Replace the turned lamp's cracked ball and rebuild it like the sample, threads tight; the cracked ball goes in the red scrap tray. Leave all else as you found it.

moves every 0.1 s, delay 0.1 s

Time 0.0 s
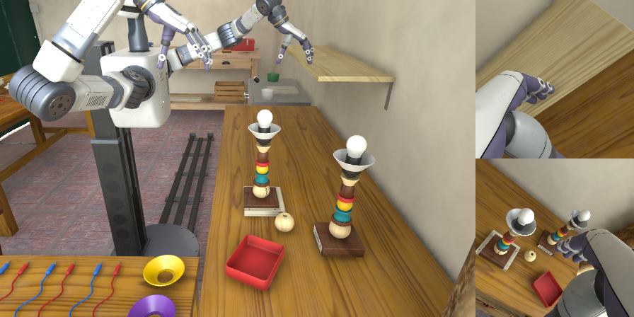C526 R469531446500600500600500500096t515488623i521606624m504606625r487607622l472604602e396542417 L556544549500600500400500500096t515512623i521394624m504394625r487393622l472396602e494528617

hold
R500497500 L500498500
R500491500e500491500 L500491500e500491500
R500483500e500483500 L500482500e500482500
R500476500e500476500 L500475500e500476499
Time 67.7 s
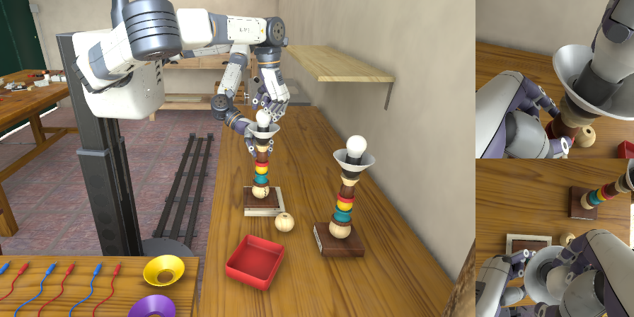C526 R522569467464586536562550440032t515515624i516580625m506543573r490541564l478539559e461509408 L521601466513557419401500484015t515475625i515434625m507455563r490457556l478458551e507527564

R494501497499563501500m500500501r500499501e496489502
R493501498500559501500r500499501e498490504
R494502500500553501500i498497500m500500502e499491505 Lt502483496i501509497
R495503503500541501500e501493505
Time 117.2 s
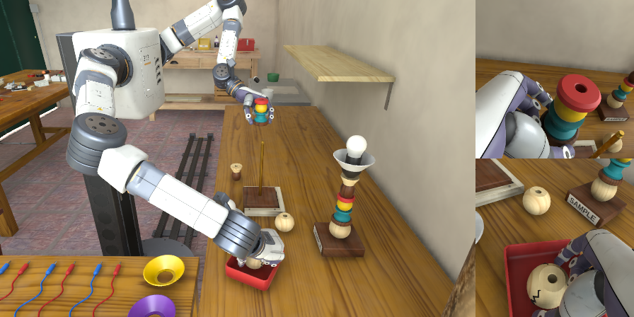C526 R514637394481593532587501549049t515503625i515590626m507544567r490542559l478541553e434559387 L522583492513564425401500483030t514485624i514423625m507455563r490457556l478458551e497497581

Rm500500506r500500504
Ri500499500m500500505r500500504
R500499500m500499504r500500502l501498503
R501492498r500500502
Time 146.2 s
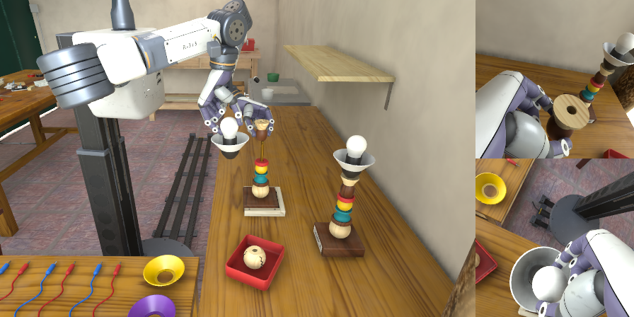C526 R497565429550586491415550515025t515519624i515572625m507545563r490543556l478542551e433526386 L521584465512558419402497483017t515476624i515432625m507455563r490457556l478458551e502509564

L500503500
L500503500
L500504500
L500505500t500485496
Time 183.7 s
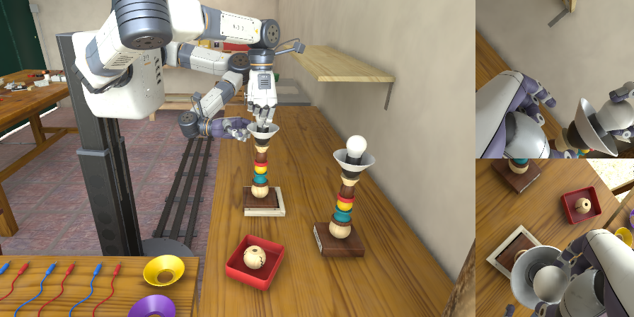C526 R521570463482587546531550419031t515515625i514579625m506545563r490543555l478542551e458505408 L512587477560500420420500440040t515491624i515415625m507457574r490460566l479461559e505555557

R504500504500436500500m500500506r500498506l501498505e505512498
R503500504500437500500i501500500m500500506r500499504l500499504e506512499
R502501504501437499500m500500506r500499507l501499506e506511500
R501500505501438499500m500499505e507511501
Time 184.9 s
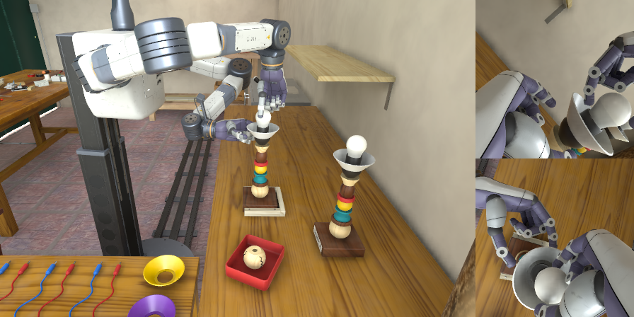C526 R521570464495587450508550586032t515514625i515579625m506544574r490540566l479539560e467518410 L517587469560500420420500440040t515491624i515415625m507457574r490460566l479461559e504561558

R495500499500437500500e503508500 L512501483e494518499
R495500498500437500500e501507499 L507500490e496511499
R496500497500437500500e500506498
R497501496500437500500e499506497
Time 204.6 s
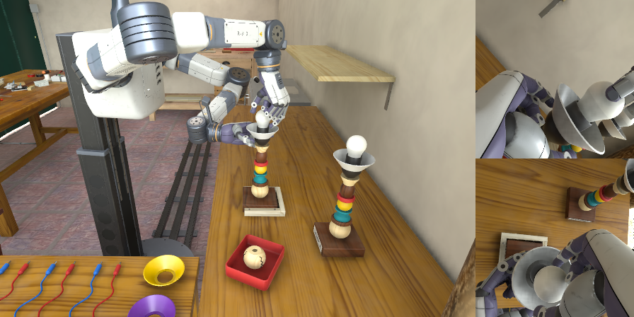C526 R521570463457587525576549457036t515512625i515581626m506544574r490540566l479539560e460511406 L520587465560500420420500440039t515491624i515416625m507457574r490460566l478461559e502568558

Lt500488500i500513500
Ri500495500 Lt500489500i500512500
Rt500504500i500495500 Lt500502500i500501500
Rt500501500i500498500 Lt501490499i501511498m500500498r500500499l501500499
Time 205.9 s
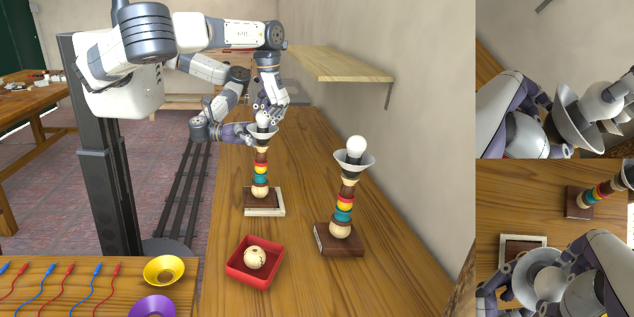C526 R521571463460587529572549452024t514519624i515574625m506544567r490540559l479540553e460511405 L520587465553500416416500447025t515482624i514426625m507457566r491460559l479459553e503566561

R499499499500515501500t502511498m500500497r500501498l500501498 L503500501500516500500t502468491i505530491m500500497l500499498
R499499498500515501500t503510499i501488498m500500497e498494501 L502500501500516500500t502468491m500499498r499499499l500499499
R498499498500516500500t505508499i500490498m500501498r500501499l500501499 L502500500500517500500t502466490i505528492
R498499498500516500500t506507499 L502499499500517500500
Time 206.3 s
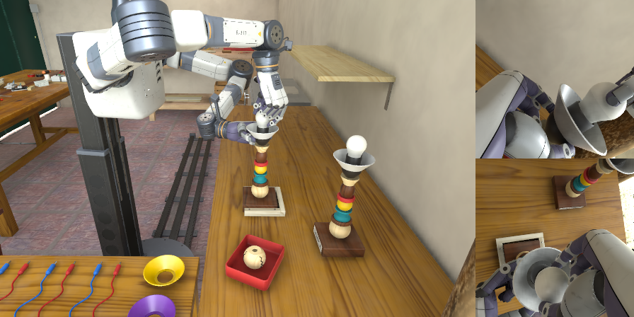C526 R521570463467587536560549437024t511520624i516574625m506544563r490541557l478541552e459509406 L521588465535500406406500465026t515483625i514428624m507456563r490459557l478458551e506561571

R498500498500515501500i500491499m500501500r499502499 L503499498500517500500m500499499r500498499
R498499498500515501500t506507499i500492499m500500501r499501500l500500501 L503497500500517499500
R498499500500515500500t506510499i500491499 L502497501499517499500
R499499501500515500500t506509499i500492499 L502497501499516499500
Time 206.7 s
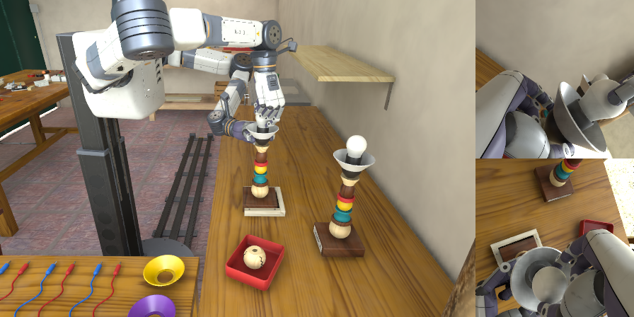C526 R521571462475587543546549426025t512519624i515573626m506545564r490542557l478541552e458509405 L521588465514500401401499486025t513481624i515428624m507455563r490457556l478458551e507556579

R500499501500513501500t506508499i500493499l501500500 L501497500500514499500
R499500500500510501500t506506500i500494499m500500501 L500497498500511499500
R499500500t503504500i501494499m500500502r500500501l501500501 L500497498
Rt502503500i501495499m500500503r500499503l501499502 L499496498500503500500
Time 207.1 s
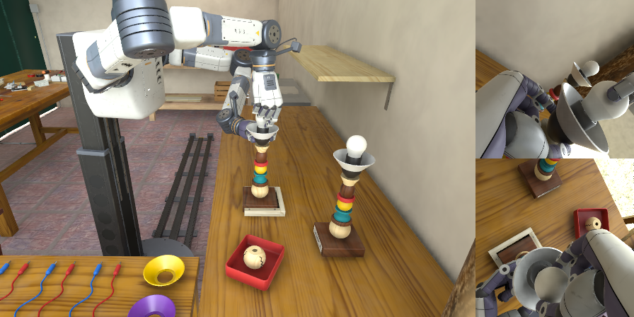C526 R521570462481587545535549420026t515519625i515574626m506544565r490542557l479541552e458508406 L521588465501500400400500499023t511480624i515429624m507455563r490457556l478458551e507553583

Rm500499503l500499503
Rt502505499i501493499r500499502 Lt508470491
Rt502508499i501490499
Rt501510498i501488498m500501498r500501498l501501498 L499499500500500500500
Rm500500497r500501497
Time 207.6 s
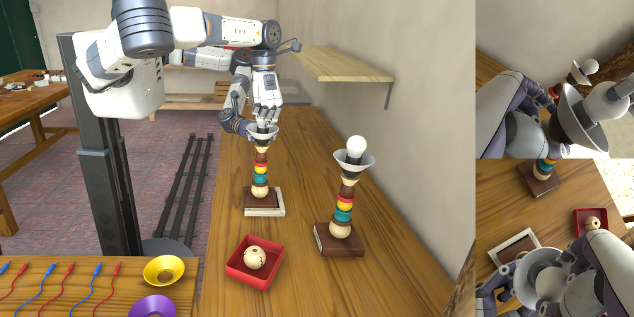C526 R521570462481587545535549420024t515520624i515575625m506543568r490541560l478540555e459508406 L521588465500500400400499500023t511480624i515429624m507455563r490457556l478458551e507553583

Rm500500497
Rt501509499m500501497r500501498l500501498
Rm500501498r500501498 L499500500500500500500t509470491
hold
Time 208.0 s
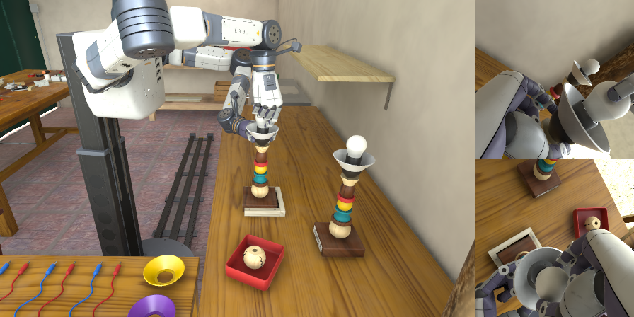C526 R521570463481587545535549420025t515520624i514574625m506545564r490542557l478542552e459508406 L521588465501501400400499499022t512480624i516429624m507455563r490457556l478458551e507553583

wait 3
Rt500505499i501494499 Lt505484497i501514497
Rt500501500i500500501 Lt499500500i500501500
Rt500498500i500502500 Lt500502500i500498500
Rt500496500i500504500 Lt500504500i500496500
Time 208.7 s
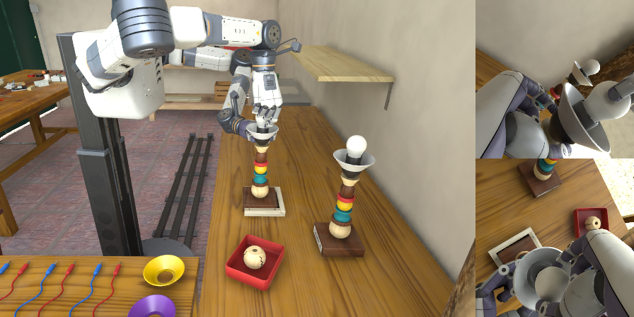C526 R521570463481587545535549420027t515519625i514576626m506545563r490543556l478542551e459508406 L521588466501500400400499499026t511482624i516427625m507455563r490457556l478458551e507553583

Rt500493500i500506499m500499503r500499502l500499501 Lt502511500i500490501m500501503r500501502l500501501
Rt500493500m500499506r500498504l501498505 Lt503512500i500487501m500501506r500500504l501502505
Rt500496500m500500506r500499503l500499503 Lt502506500i499491500r500501503l500501503
Rt500499500m500500506r500499506l501498503 Li499498500m500500506r500502506l501503503
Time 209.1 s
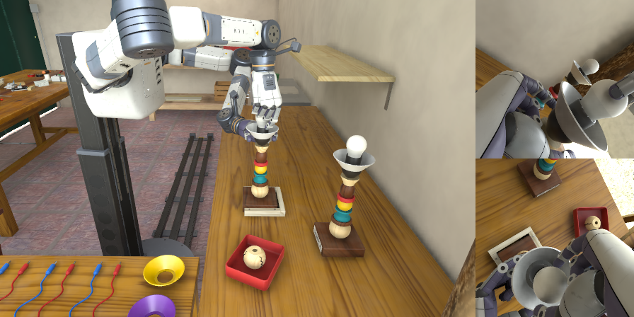C526 R521570463481587546535550420036t515511625i514582625m506544569r490541560l478540555e459508406 L521588465501501400400499499042t514493624i516414626m507456568r490458559l478459555e507553583

Rt500501500m500500505l501498503 L501500501t501498500m500500506l501502503
Rr500499505 Lr500500503
Rm500500502r500500502l500500502 L500499499i500501500r500500502l500500502
Rr500500502 L499497498500501499500r500500502
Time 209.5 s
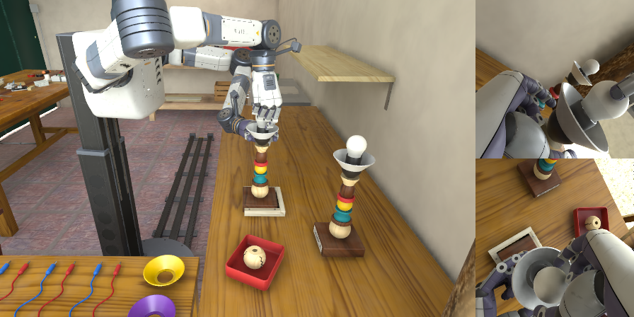C526 R521570463481587546535550420036t515512625i514582625m506544573r490540565l479538558e459508406 L521588465501501400400499499040t515491624i515415626m507456574r490459564l479462558e507553583

R500500500500499500500r500500501l500500501 L499496497499500499500l500500501
R500500500500496500500l500500501 L499498499499497499500l500500501
R500500501500492500500 L498499500500492500500
R501500500500488500500 L498499500500488500500
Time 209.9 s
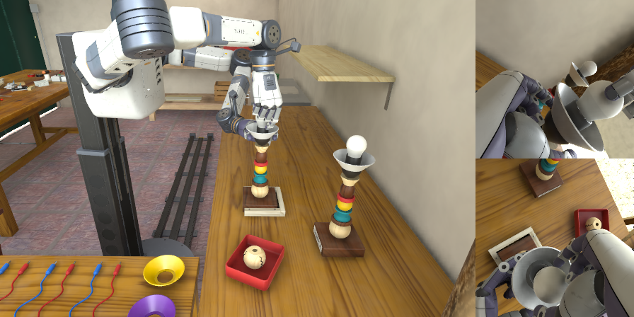C526 R521570463478587544539550423036t515512625i514582625m506544574r490540566l478538559e459509406 L521587465505500400400500495040t515491624i515416626m507456574r490459565l478462559e507554582

R501500500500486500500 L497499499500486500500
R501500500500485500500 L497500499500485500500
R501500501500487499500 L498500499500487500500
R501500501500490499500 L498500500500490500500
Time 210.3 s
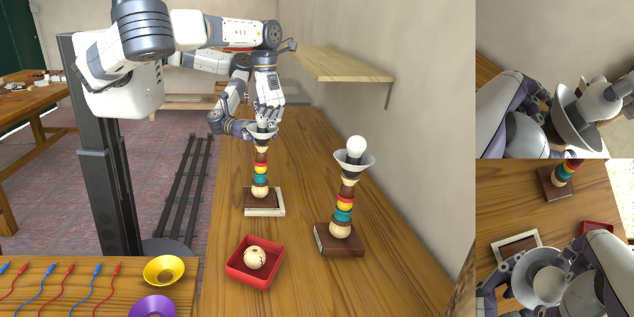C526 R521570463470587539554549432036t515512625i514582625m506544574r490540566l478539559e459510406 L521587465524500403403500476040t515491624i515416626m507456574r490459565l478462559e506558575

R501500500500494500500 L499499500500493500500
hold
R500500500500499500500
hold
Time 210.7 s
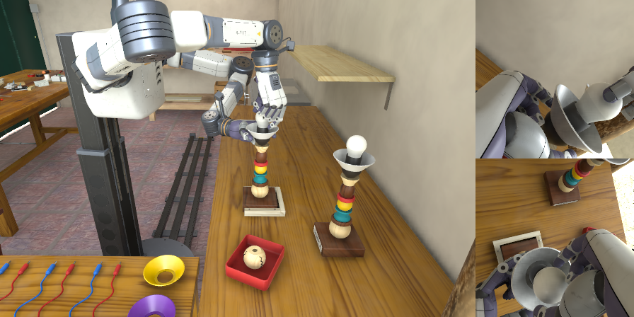C526 R521571463468587537558549435036t515512625i514582625m506544574r490540566l478539559e459511406 L521587465530500405405500470040t515491624i515416626m507456574r490459565l478462559e506559573

hold
Rt500505500i501495501 L499501499t500494500i500505500
L500501498t500488500i500511500
Ri501495500 Lt500489500i500512500
Rt500504500i500495500 Lt500490500i500511500
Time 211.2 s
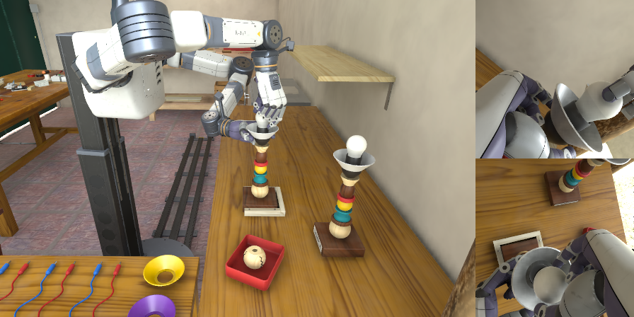C526 R521570463468587537558549435029t515516625i515578626m506544574r490540566l478539559e459511405 L521587464530500405405500470029t515483624i515423626m507456574r490459565l478462559e506560572

Rt500504500 Lt501496500i501507499
Rt500505499i500494499 L500500500t502481496i503521495m500500498r500500498l501499498
Rt501519496i502480495m500500498r500500498l501501498 Lt503467490i505534488m500500497r500500497
Rt502531491i504469490m500500497r500500497 Lt503463488i505537486m500500497l501499497
R500499500t502528492i503473492m500500497r500500497l501501497 Lt503461487i505539485m500500497r500500497
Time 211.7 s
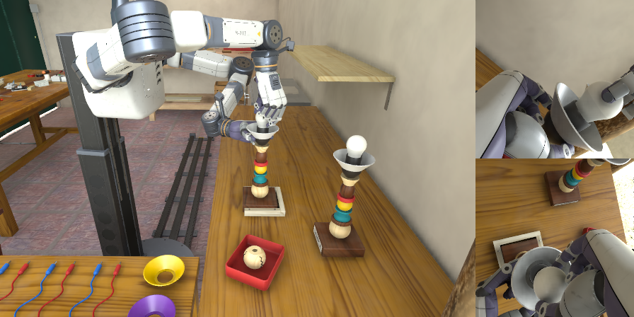C526 R521571463468587537558549435025t515519624i515573625m506544573r490540565l479539558e459511405 L521587464530500405405500470025t515482624i516426626m507456571r490459563l479461557e506560573

Rt502526493i503474493m500500497r500500497 Lm500500497r500500497l500500498
R500499500500502500500t502523494i503477494m500500497r500500497l500500498 L500499500500502500500m500500497l500500498
R499499500501505500500t502519496i503481496m500500497r500500497l500500498 L500499500500505500500m500500497r500500497l500500498
R499499499501508501500t502514497i503485497m500500497r500500497l500500498 L501499501500508500500
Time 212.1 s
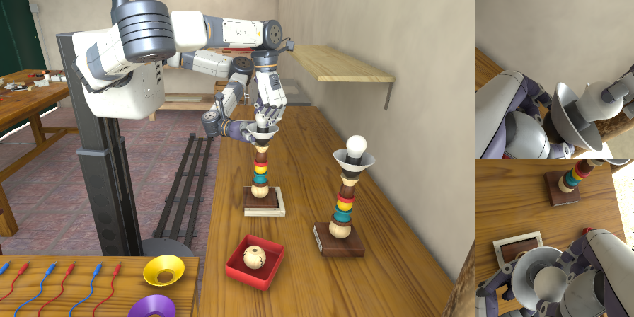C526 R521571463469587538557549434024t514520624i514573625m507544569r490540561l479540555e459510405 L521587464528500404404499472025t515481625i516426626m507456568r490459560l479460554e506559574

R499499499500511501500t502510498i502489498m500500497r500500497l500501498 L501500501500510499500t504462486m500500497r500499497l500499498
R499500499500512501500t502508499i501491499m500500497l500501498e499495502 L502500501500512499500
R499499500500511500500t503509499m500500497r500501498l500501498 L501499500500512500500
R499499500500509500500t505512498i500489498m500501498 L501499501500511500500i505537486m500499498r499499499l500499499
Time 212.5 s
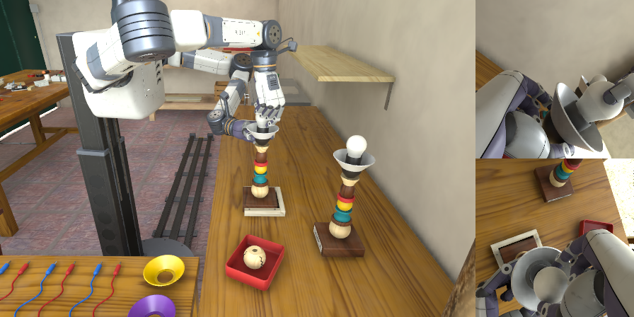C526 R521571463474587542546549427026t512518624i516573625m507544565r490540558l479541552e459509406 L521587464516500401401500484026t515482625i516427625m507456564r490459557l478459552e507556578

R499499500500507500500t505513498l500501499 L500500502500508500500
Rt506512498i500490498m500501499r499501499 L500500502500505500500
Ri500491498 Lt504463488i506535488r500499499
Rr500501499 Lt504465488i506534488
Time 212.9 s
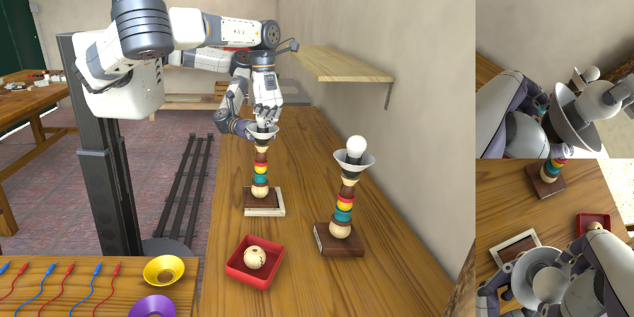C526 R521571463478587544541549423026t512518624i515573625m507545563r490541557l478542551e458509406 L521587464508500400400500492026t515482625i514427625m507455563r490458557l478459551e507554580

Rt507511499r500502499 Lt504466489i505533489
Rt507513498i500490498 L499499503500502500500t502464488i502534488
Rt508514498i501490498 L499499501500500500500t502462487i502536487
Lt503462487
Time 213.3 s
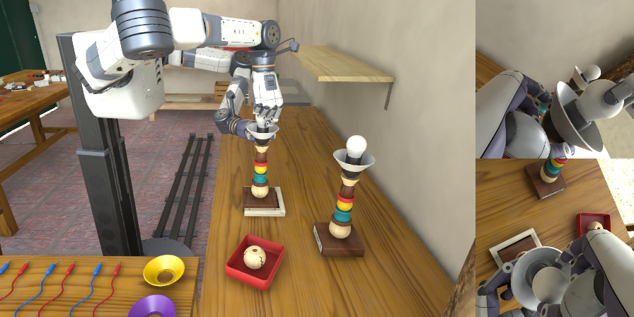C526 R521571463478587544541549423026t513518624i515572625m507545563r490543556l478542551e458509406 L521587464508500400400500492026t515482625i514427625m507455563r490457556l478459551e507554580

Rt507514498
L500499501
hold
hold
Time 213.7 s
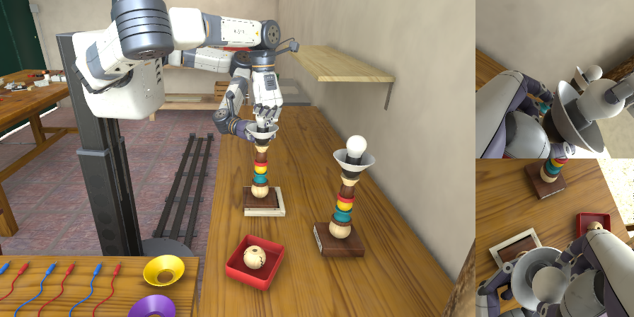C526 R521571463478587544541549423026t513518624i515573625m507545563r490543556l478542551e458509406 L521587464509500400400498491026t517482625i520427626m507455563r490457556l478459551e507555580

L500500501500500500500
hold
Lt503462487
hold
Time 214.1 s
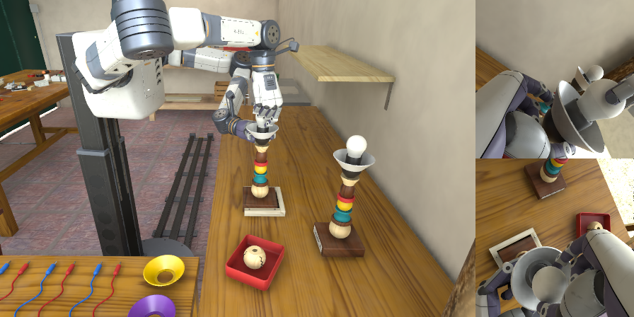C526 R521571463478587544541549423026t513518624i515573625m507545563r490543556l478542551e458509406 L521588464510500400401498490026t517482625i521427626m507455563r490457556l478459551e507555580

Rt505508499i500494499 Lt501476494i498524493
Rt501501500i500499500 Lt500496500i499504500
Rt500498500i500502500 Lt500502500i501498500
Rt500496500i500503500 Lt500503499i501496500
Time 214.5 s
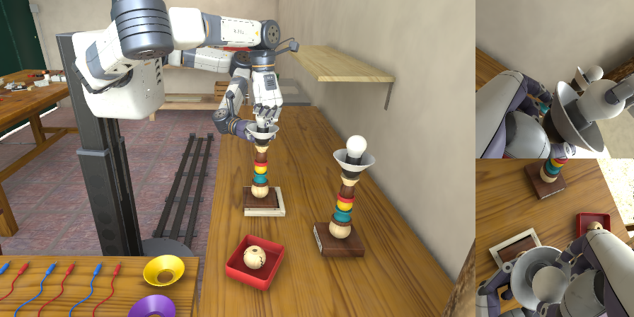C526 R521570463478587544541549423027t513517624i515574625m507545563r490543556l478542551e458509406 L521587464510500400400498490028t517484625i519426626m507455563r490457556l478459551e507555580

Rt500493500i500507500m500499502r500499501l500499501 Lt500509499i501492500m500501502r500501501l500501501
Rt501482500i500519500m500499505r500499502l500500503 Lt499520499i499478500m500501505r500502504l500501504
Rt501485500m500498507r500498506l501498505 Lt499517500i497482500m500500506l500501503
Rm500499507r500499504l500499503 Lt499508500i496491499m500500506r500501507l501501506
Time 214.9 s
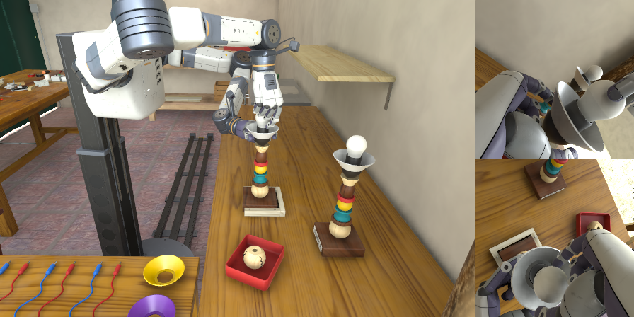C526 R521570463478587544541549423047t514504625i515589626m507544566r490542558l478541553e459509406 L521587464509500400400498491050t516498624i520409627m507456566r490459559l478460554e507555580

Rt501497500m500500506r500499506l501498503 Lt499500500i497500499m500500506
Rr500499505l501499503 Lm500501505r500500504l501501504
Rt501500500r500499503l501499503 Li499500500r500500502
Rm500500501r500500502
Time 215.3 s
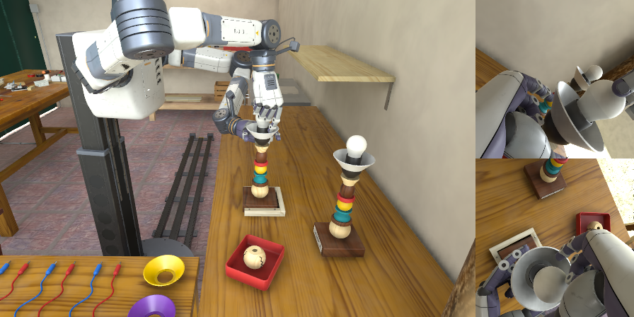C526 R521570463478587544541549423055t515499625i515594625m507543573r490540565l479539558e459509406 L521587464509500400400498491055t515501624i516406625m507456573r490459565l479461559e507555580

R500497500l500500501 L500499500
R500490500 L499498501500502499500
R500480500l500500501 L499498504500503498500
R500467499 L499499509500502499500
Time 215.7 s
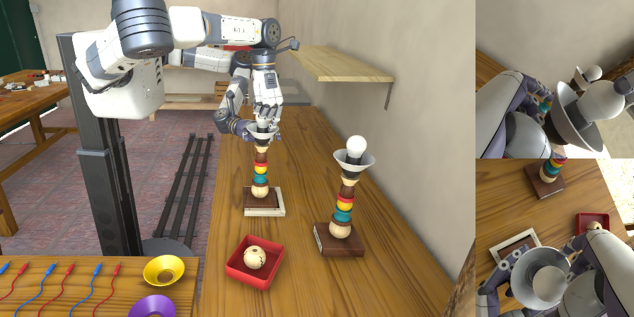C526 R521568463478587544541549423055t515499625i515594625m507543574r490540566l479539559e458508406 L521587464507500400400499493055t515501624i515405626m507457574r490460565l479461559e507554581

R498460494 L498499516
R493460483 L498499527
R489467471e478492487 L497497535
R485476460e473497482 L496494539
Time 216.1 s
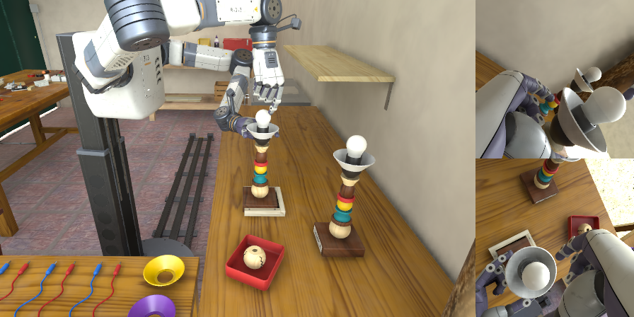C526 R519553458478587544541549423055t515499625i515594625m507543574r490540566l479539560e452503404 L521587473507500400400500493055t515501624i515406626m507457574r490460566l479461559e506553591

R485483460e474502481 L497489540
R488489468e480504485 L497486540
R493493481 L498484535
R497497493 L498488525
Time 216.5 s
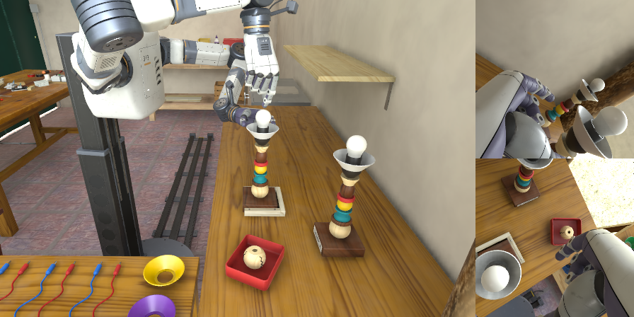C526 R514546444478587544541550423055t515499625i515594625m507543574r490540566l479539560e444504398 L519582489507500400400500493055t515501624i515406626m507457574r490460566l479461559e503547607

L500493515
L500498506
hold
hold
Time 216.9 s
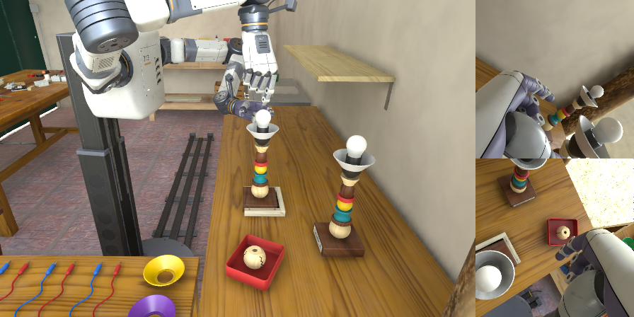C526 R513545443478587544541549423055t515499625i515594625m507543574r490540566l479539560e443504398 L519579495506500400400500494055t515501624i515406626m507457574r490460566l479461559e501546611

hold
R500500500
hold
hold
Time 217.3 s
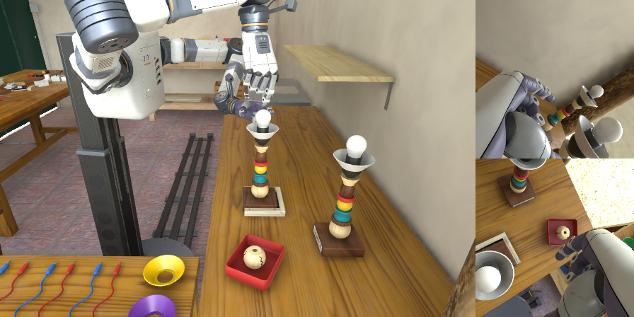C526 R513545443478587544541549423055t515499625i515594625m507543574r490540566l479539560e443504398 L519579494506500400400500494055t515501624i515406626m507457574r490460566l479461559e501546611

hold
hold
hold
hold
